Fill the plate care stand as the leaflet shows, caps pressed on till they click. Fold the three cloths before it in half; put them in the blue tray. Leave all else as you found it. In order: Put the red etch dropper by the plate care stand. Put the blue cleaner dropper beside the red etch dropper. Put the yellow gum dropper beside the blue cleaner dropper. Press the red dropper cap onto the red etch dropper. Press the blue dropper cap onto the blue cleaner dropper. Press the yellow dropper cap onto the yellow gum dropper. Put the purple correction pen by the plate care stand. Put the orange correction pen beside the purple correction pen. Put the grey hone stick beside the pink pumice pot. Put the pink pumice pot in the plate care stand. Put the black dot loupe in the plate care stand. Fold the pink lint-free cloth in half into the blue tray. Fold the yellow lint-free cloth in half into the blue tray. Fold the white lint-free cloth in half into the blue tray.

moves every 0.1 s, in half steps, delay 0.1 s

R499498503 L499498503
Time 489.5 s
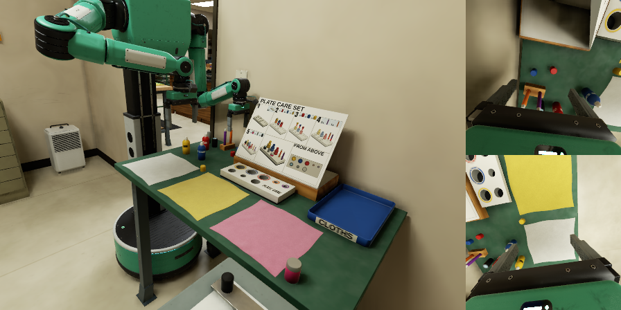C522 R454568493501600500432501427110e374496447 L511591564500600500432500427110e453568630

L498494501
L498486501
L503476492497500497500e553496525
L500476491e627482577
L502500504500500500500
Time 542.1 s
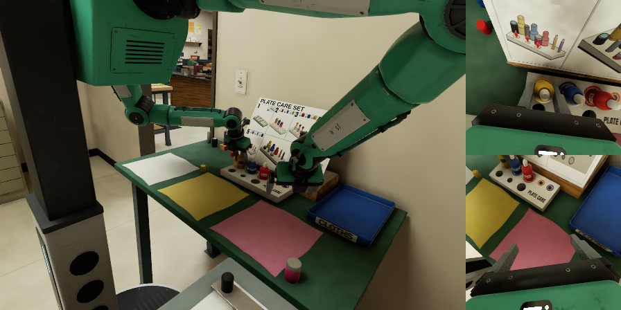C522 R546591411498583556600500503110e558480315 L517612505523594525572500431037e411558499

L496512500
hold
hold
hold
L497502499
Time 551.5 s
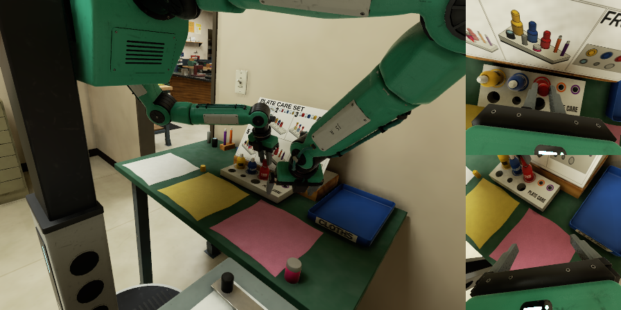C522 R546591411499583556600500503110e558480315 L540601482523594525573500431023e435553488

L498510501
L498514501
L498516501
L499520503
hold
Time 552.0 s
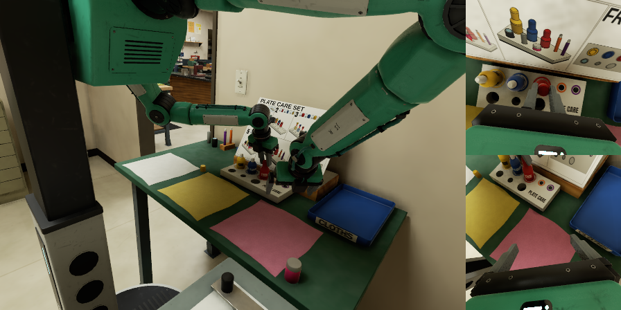C522 R545591411499583556600500503110e558480315 L540602482524594525573500431023e436552487

hold
hold
L496512502
L496504502
L496496502
L496492500
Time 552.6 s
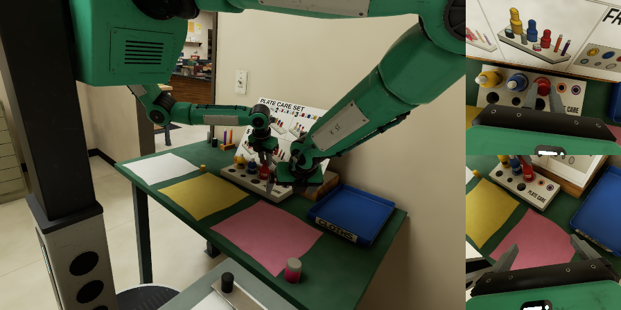C522 R546591411498583556600500503110e558480315 L540602482523594525573500431023e435553487

L497490499
hold
hold
hold
hold
L497502499
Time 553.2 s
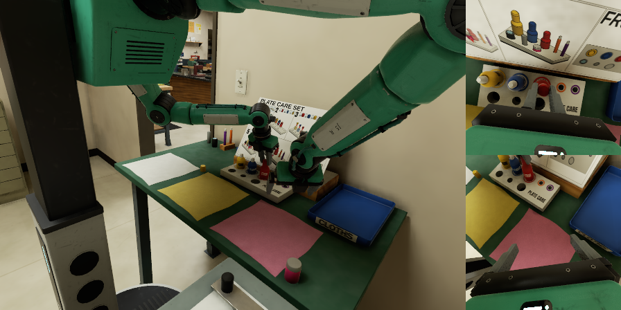C522 R546591411499583556600500503110e558480315 L540601482523594525573500431023e435553487

L496506500
L496506500
L496500502502500499520
L498500501
hold
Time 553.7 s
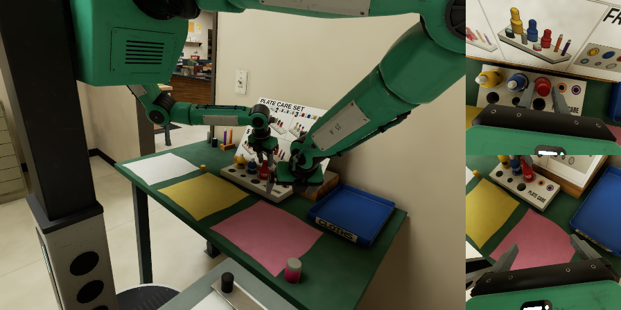C522 R546591411499583556600500503110e558480315 L540602482524594525573500431043e435553487

hold
L496498500
hold
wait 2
L486480489
L471462480
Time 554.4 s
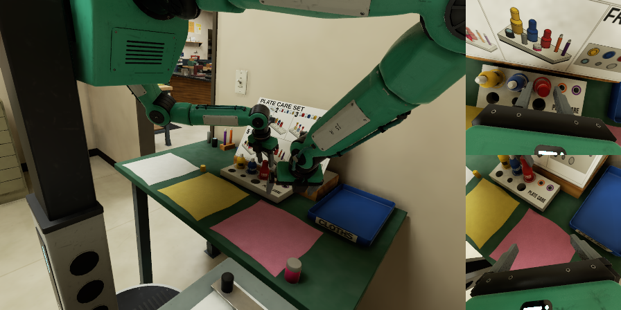C522 R546591411498583556600500503110e558480315 L540602482524594525573500431043e435553487

L449454490e468510517
L435456512500500500503e454512529
L429474543e443512539
L429494567e435510546
L428502578e430506549
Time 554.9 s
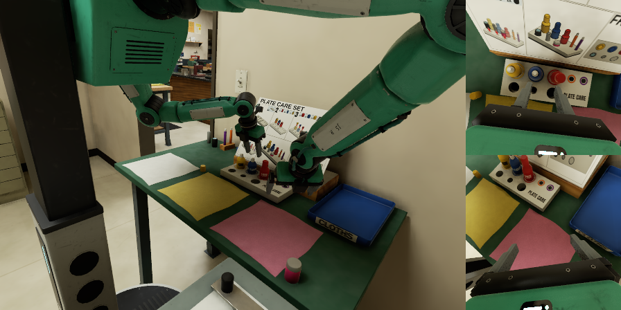C522 R545591411499583556600500503110e558480315 L523593488524594525573500431046e420557495

L429502580e429502547
L429504576e428498545
L428504578500498500503e428494545
L430502578
L430502578
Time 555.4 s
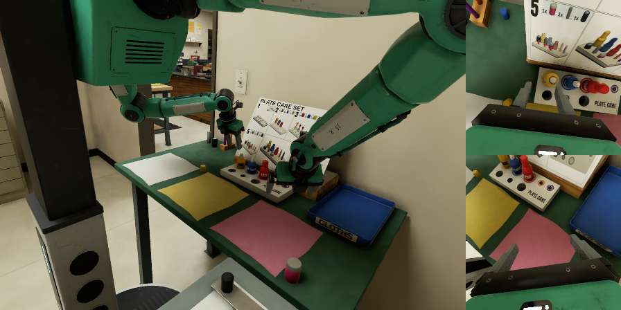C522 R546591411498583556600500503110e558480315 L504594509524594525573500432049e399556508

L430504578
L436506581
L460512586
L485518594e486476537
L515524592
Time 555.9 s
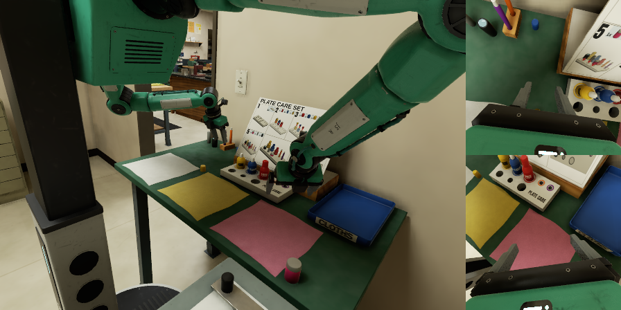C522 R545591411499583556600500503110e558480315 L492597532524594525573500432049e386551517

L536530589
L546532583
L551532580
L551530574
L548528564
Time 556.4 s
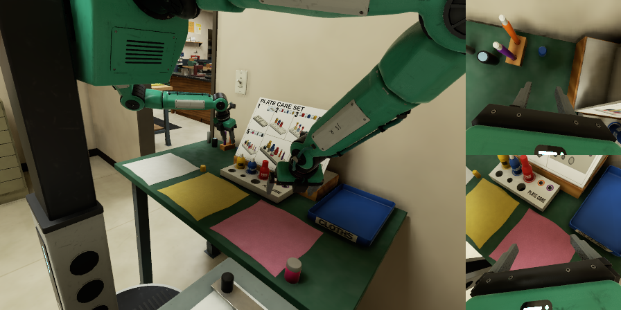C522 R546591411498583556600500503110e558480315 L504606555523594525573500432049e400547522

L540524550
L529516535
L514508518
hold
L497498499
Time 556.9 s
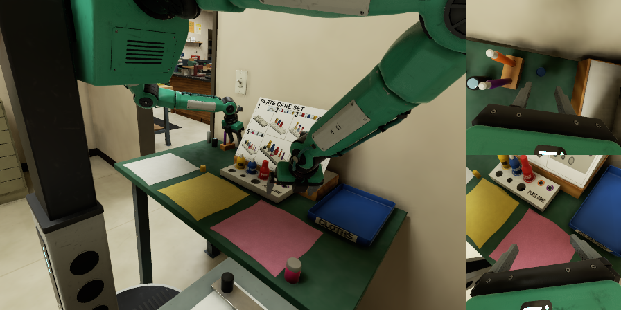C522 R546591411498583556600500503110e558480315 L511611564523594525573500432049e410545522

hold
L498498501
hold
hold
hold
L501506508500500500497
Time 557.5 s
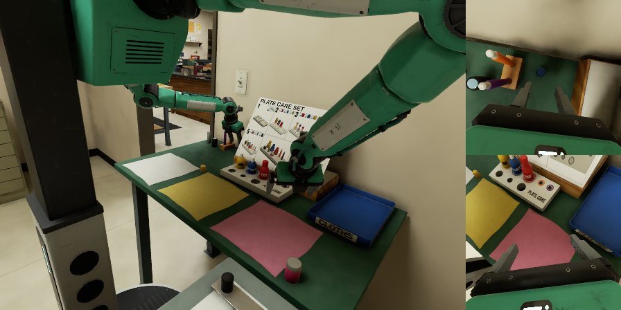C522 R546591411498583556600500503110e558480315 L511611564524594525573500432049e410545522

L506518517500500500494
L510526522
L512532523
L511532519
L509530516
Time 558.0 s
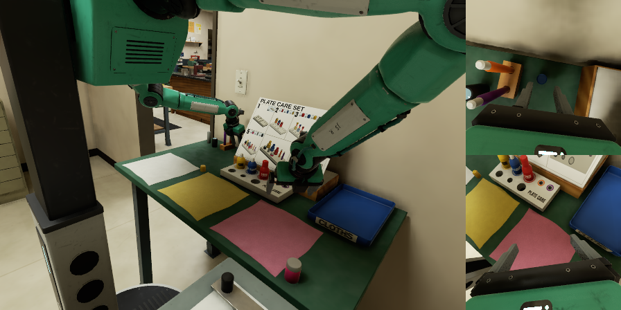C522 R546591411499583556600500503110e558480315 L514617569523594525573500432043e418543521

L505526511
L503520507
hold
hold
L497498499
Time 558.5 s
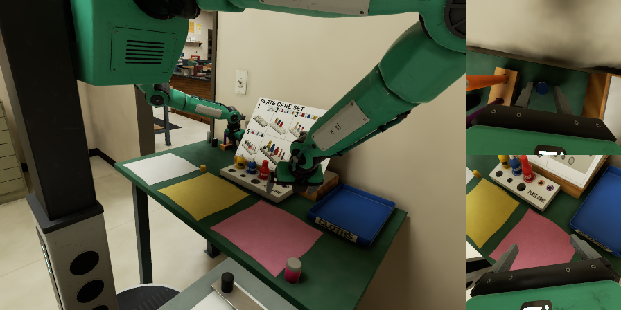C522 R546591411498583556600500503110e558480315 L516623571523594525573500432043e422542520

hold
hold
L497498499
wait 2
L496498500500500500460
L497498499500500500460
L497498499500500500460
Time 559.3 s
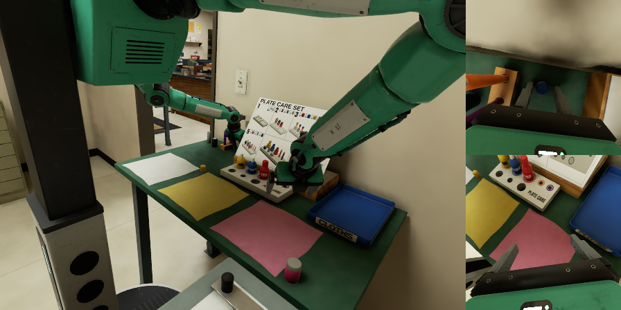C522 R546591411499583556600500503110e558480315 L515623571523594525573500432024e422542520

L497498499500500500476
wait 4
L491476489
L482454475e456508513
L469442459e437512515
R496498500500500500500 L458440446
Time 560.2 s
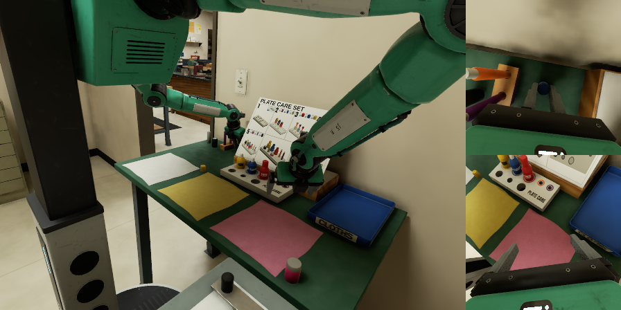C522 R546591411498583556600500503110e558480315 L513617567523594526573501432023e413544522

L451446439
L445454435
L445458431
L448456429
L456456426
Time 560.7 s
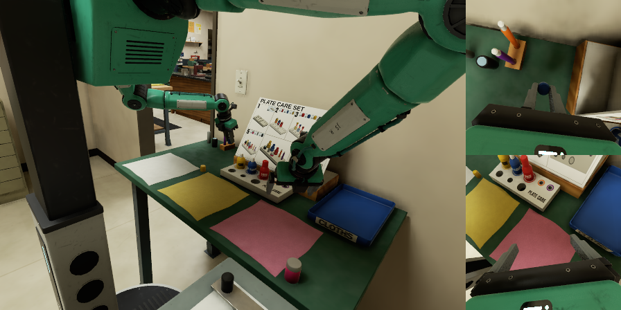C522 R546591411498583556600500503110e558480315 L500603550524594525573500432023e393549521

L463458422
L474462417
L492466414e499510483
L519476415
L544488421
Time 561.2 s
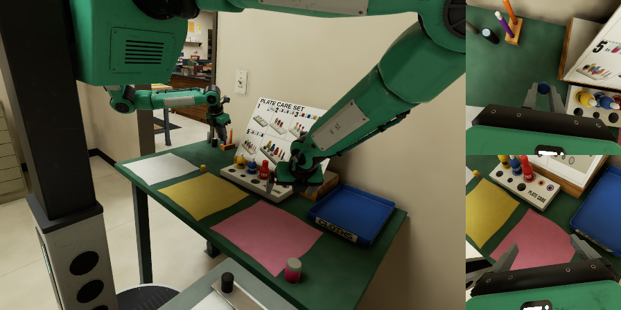C522 R545591411498583556600500503110e558480315 L495593527524594525573500432023e390552516

L559496427
L566498431499502498500
L566500433
L565500436e575502466
L566502433e577498466
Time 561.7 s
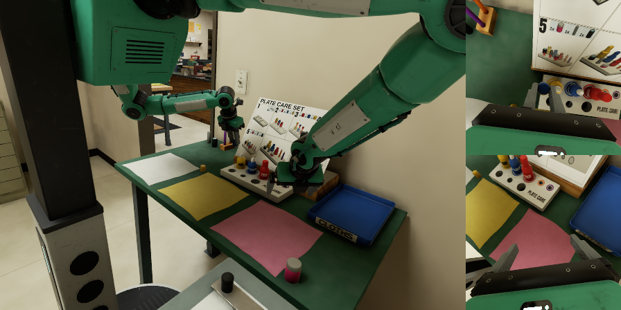C522 R546591411498583556600500503110e558480315 L510592510524594525573500431023e405555508

L565502436
L550510449
L533516466
L519518478
L511514486
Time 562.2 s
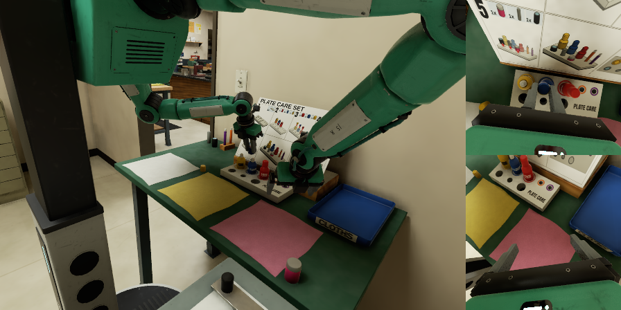C522 R546591411498583556600500503110e558480315 L526595495524594525573500431023e421555499

R496498500 L504506494
L499500498
hold
hold
hold
L497502499
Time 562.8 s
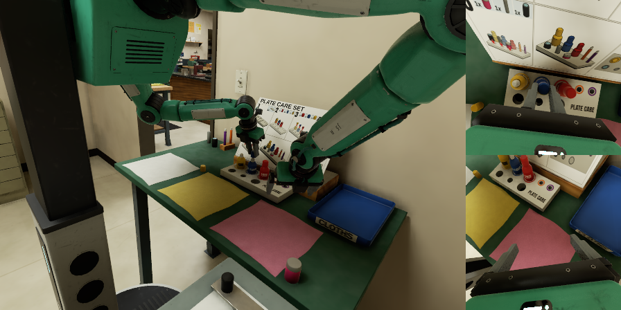C522 R546591411498583556600500503110e558480315 L528597493524594525573500431023e423555497

L497506499
L497510499
L497514499
L497514499
L497514499
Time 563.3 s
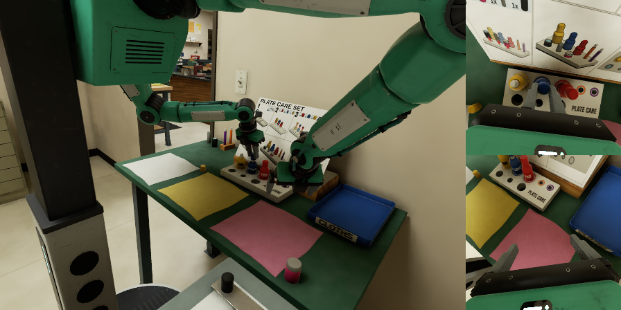C522 R546591411498583556600500503110e558480315 L528600493524594525573500431023e423555496

L496512500
L496512500
L498512501
L498516501
L499518503
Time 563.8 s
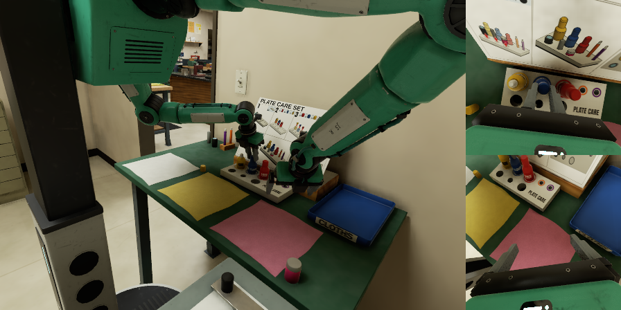C522 R545591411498583556600500503110e558480315 L528602493524594525573500431023e423556495

L499522503
hold
hold
hold
L496512502
L495504502
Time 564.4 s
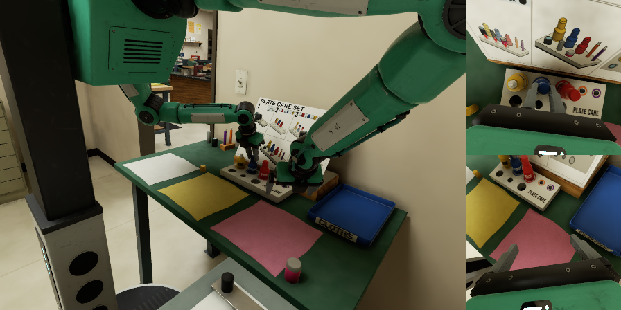C522 R545591411498583556600500503110e558480315 L528602493525593526573500431023e423556495

L496498500
L496492500
hold
L496492500
hold
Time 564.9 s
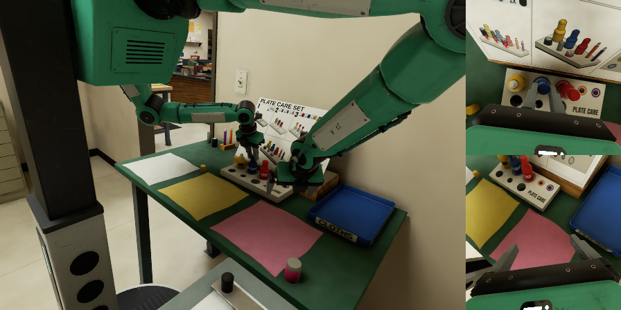C522 R546591411498583556600500503110e558480315 L528601493524594525573500431023e423556495

hold
hold
L498504501
L497506499
L497504499
L497502499500500500520
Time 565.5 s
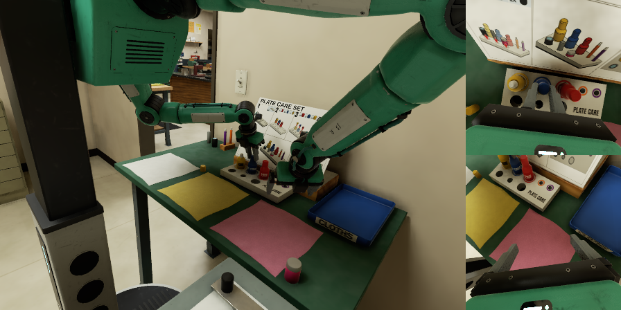C522 R546591411498583556600500503110e558480315 L528602493524594525573500431023e423556495

hold
hold
hold
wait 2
L496498500
hold
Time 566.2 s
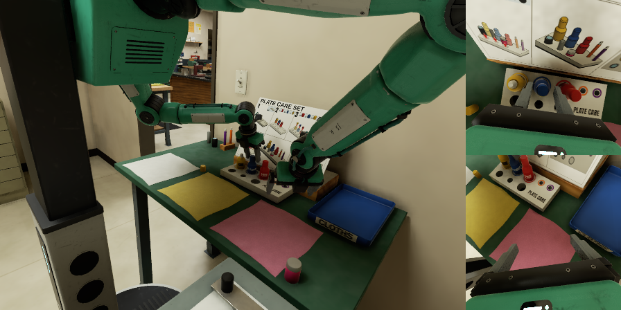C522 R546591411498583556600500503110e558480315 L528602493524594525573500431043e423556495

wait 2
L484482488e494500507
L465464476
L444462477
L425470490
L411488511
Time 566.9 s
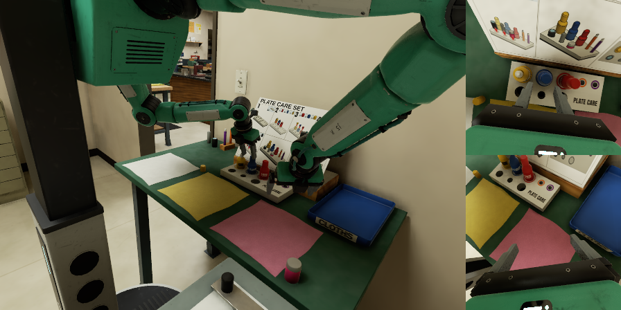C522 R546591411498583556600500503110e558480315 L521597489524594525573500431043e417557496

L405508534
L403518543e410500534
L403520543501500502503e408494535
L402520541e406490529
L406522540e408488524
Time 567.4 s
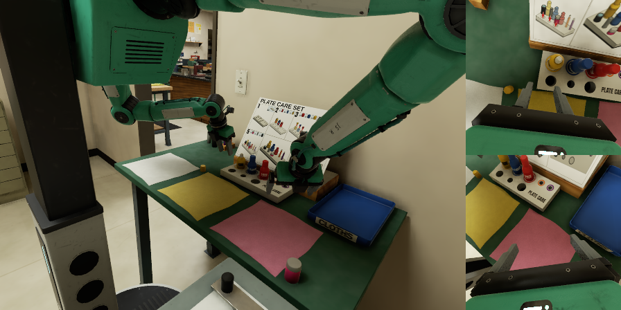C522 R546591411498583556600500503110e558480315 L494599498524594525572500431046e387558505

L417532535500498500500e416486518
L427544528
L445544518
L461534511
L479520507
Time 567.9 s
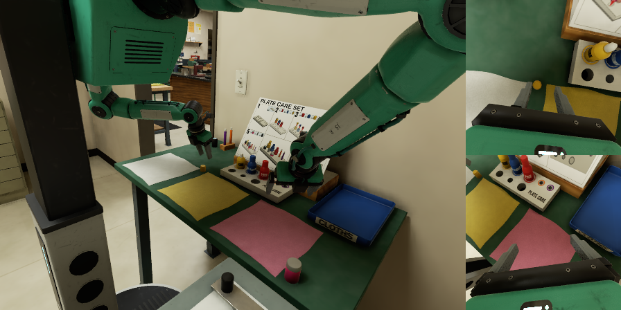C522 R545591411498583556600500503110e558480315 L476608505524594525573500432046e371555507

hold
hold
L496498500
hold
hold
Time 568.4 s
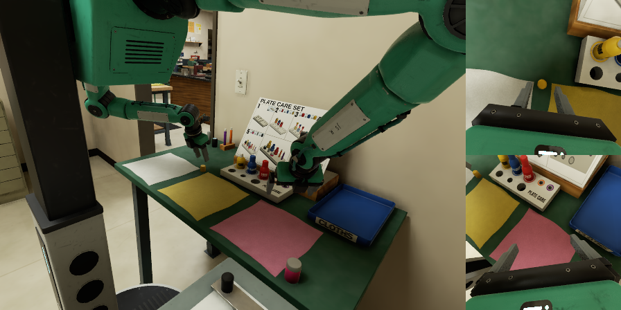C522 R546591411498583556600500503110e558480315 L473611506523594525573500432046e368555507

hold
L498510501500500500494
L499520503500500500489
L499530503
L499534503
L499532503
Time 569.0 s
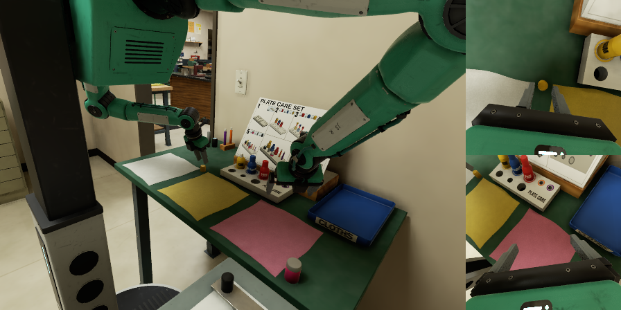C522 R546591411498583556600500503110e558480315 L473616507523594525573500432035e369556506

L500528500
L500524500
L498518501
hold
L496502500
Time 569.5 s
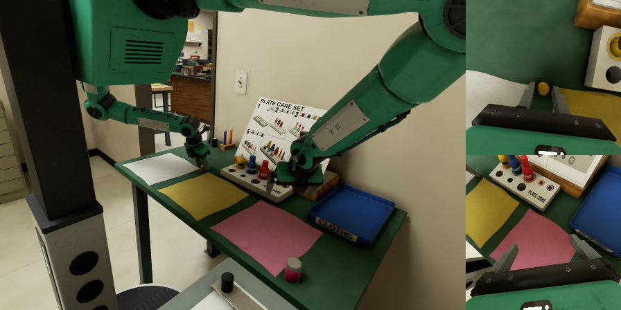C522 R546591411498583556600500503110e558480315 L474622507523594525573500432035e369557504

hold
hold
hold
L498498501500502500464
hold
L498500501500500500500
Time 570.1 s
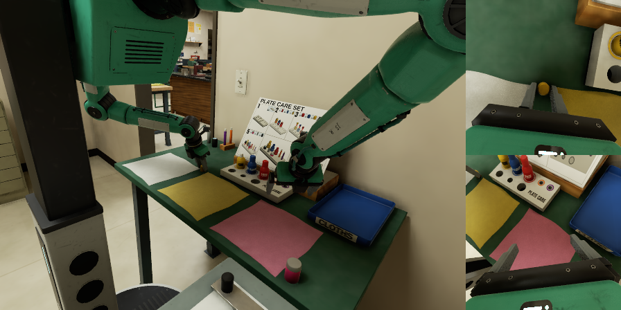C522 R546591411498583556600500503110e558480315 L474623507523594525573500431024e369556505

L497500499
hold
hold
hold
L500470500
L504440500e505492520
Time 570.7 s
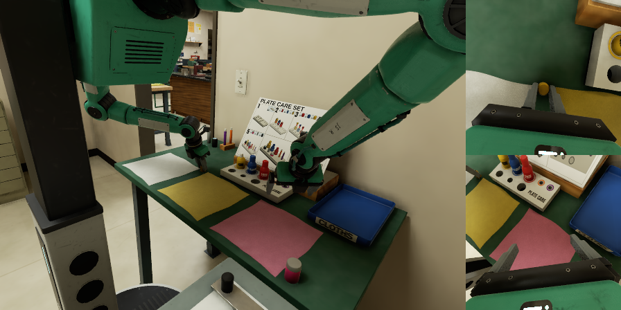C522 R546591411498583556600500503110e558480315 L474621507523594525573500431023e369556505

L517420503
L533414505
L554418509
L573432511
L586448505
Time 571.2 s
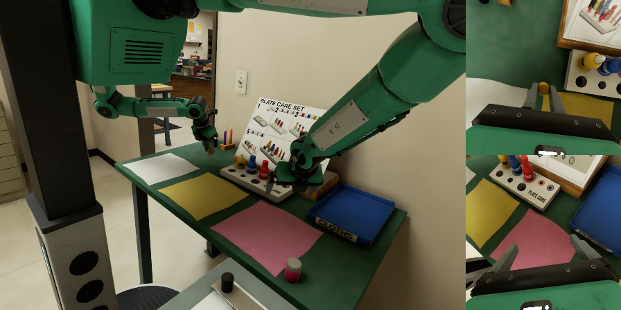C522 R545591411498583556600500503110e558480315 L483601509523594525573500431023e377555509

L593458502
L595468497e602494498
L593480491e598490493
L577498485499500498500e579494486
L554512483
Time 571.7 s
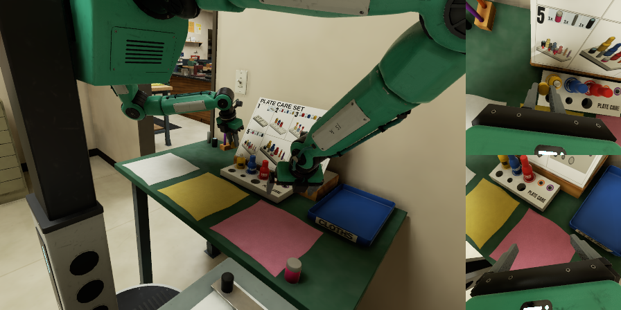C522 R546591411498583556600500503110e558480315 L511593508523594525573500431023e407555508

L532516483
L515514485
L504508489
hold
hold
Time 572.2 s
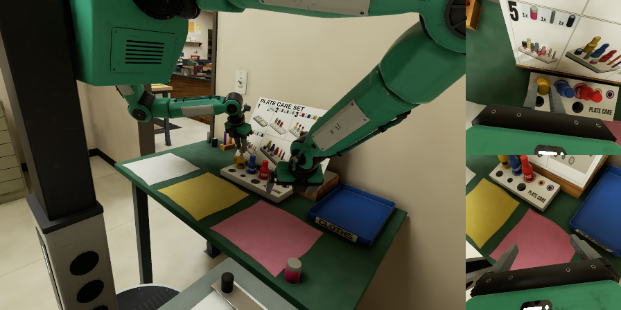C522 R546591411498583556600500503110e558480315 L516597504523594525573500431023e412555505

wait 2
L498502501
L498506501
L496510502
L496514502
L496516502
L497514499
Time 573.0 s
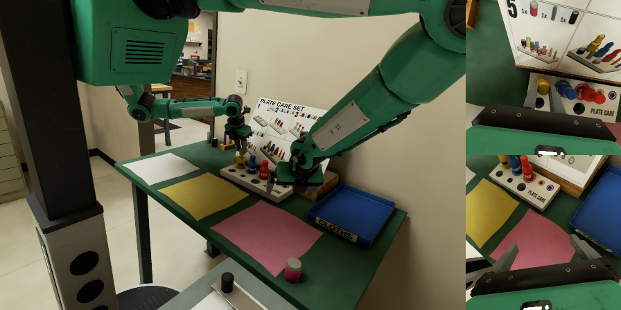C522 R546591411498583556600500503110e558480315 L516600505523594525573500431023e411556504

L497512499
L498510501
L498512501
L497516503
L497518503
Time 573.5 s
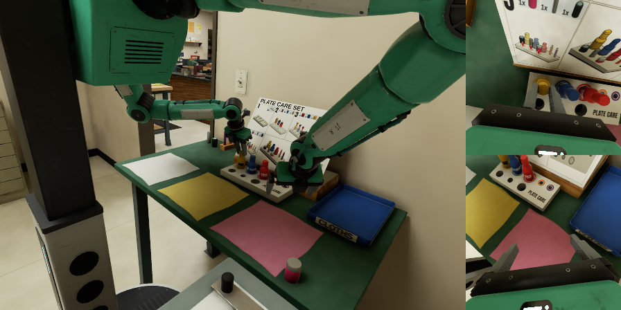C522 R545591411498583556600500503110e558480315 L516602504524594525573500431023e411556504

L498522505
hold
L497522503
hold
hold
L495514502
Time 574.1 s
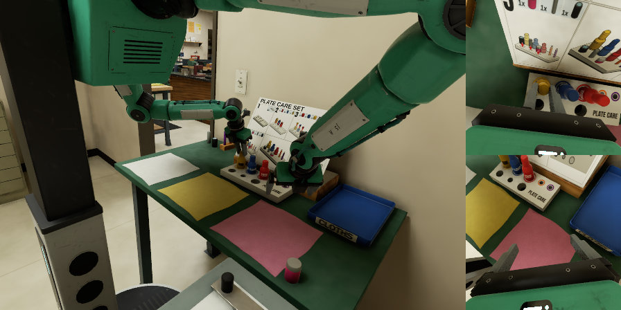C522 R545591411498583556600500503110e558480315 L517602505524594525573500431023e411556504

L495504502
L495498502
L496492500
L496490500
hold
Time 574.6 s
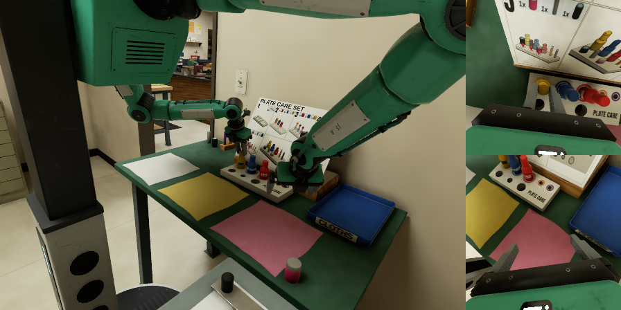C522 R546591411498583556600500503110e558480315 L516601505523594525573500431023e411556504

hold
hold
hold
L497504499
L496508500
L496506500
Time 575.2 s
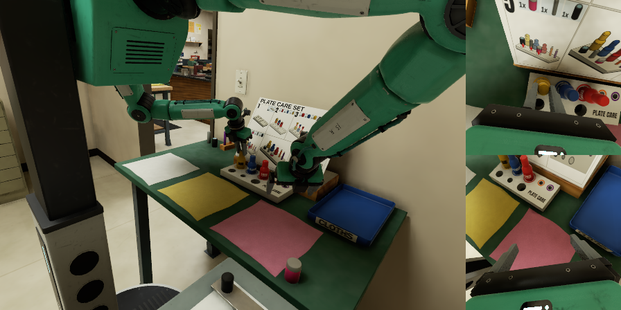C522 R546591411498583556600500503110e558480315 L516602505523594525573500431023e411556504

L496502500500500500520
hold
hold
hold
hold
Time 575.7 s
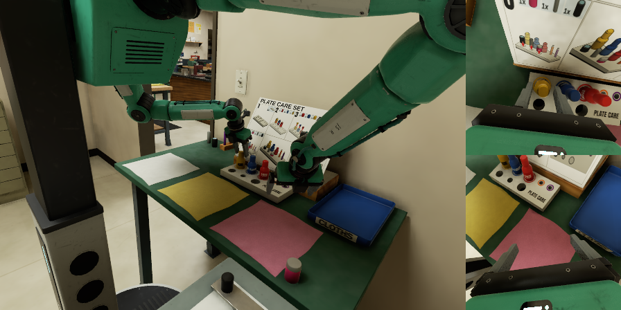C522 R546591411498583556600500503110e558480315 L516602505523594525573500431043e411556504

hold
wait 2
L486482489
L472466482
L453460493e467500515
L440464512e452496526
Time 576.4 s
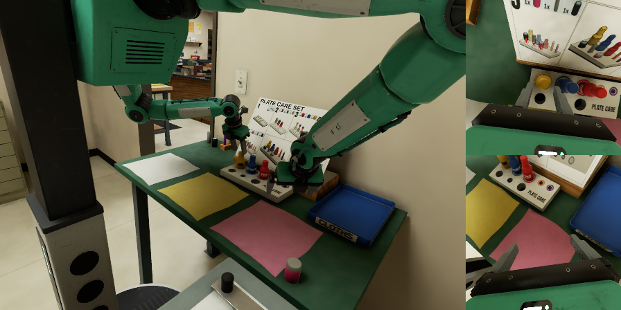C522 R546591411498583556600500503110e558480315 L511596502524594525573500431043e406557505

L436480542e444492532
L438498567e439488536
L439506580e437484539
L439506580500500500497e438482537
L440502577e439480534
